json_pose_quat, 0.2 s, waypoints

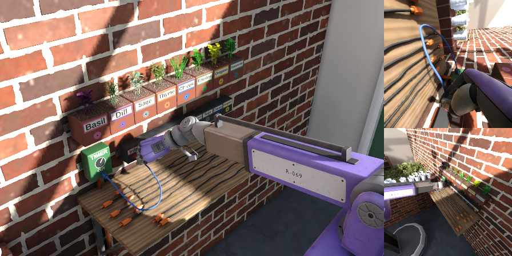R 804 36 89, 72 -8 -69, 10 99 0, 0, tips 15 41 121, 16 65 123, 7 33 70, -7 29 64, -17 31 56. Base. Camera -41 696 878, 58 -62 -53, -73 -68 0
{"arm": {"position": [0.804, 0.036, 0.089], "rotation": [0.394, 0.047, 0.918, -0.022], "gripper": 0.000, "thumb": [0.015, 0.041, 0.121], "index": [0.016, 0.065, 0.123], "middle": [0.007, 0.033, 0.070], "ring": [-0.007, 0.029, 0.064], "little": [-0.017, 0.031, 0.056]}, "base": [0.000, 0.000, 0.000]}

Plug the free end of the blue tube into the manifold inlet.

{"arm": {"position": [0.808, 0.035, 0.089], "rotation": [0.394, 0.027, 0.919, -0.014], "thumb": [0.016, 0.050, 0.118], "index": [0.017, 0.056, 0.121], "ring": [-0.008, 0.029, 0.063], "little": [-0.016, 0.031, 0.057]}}
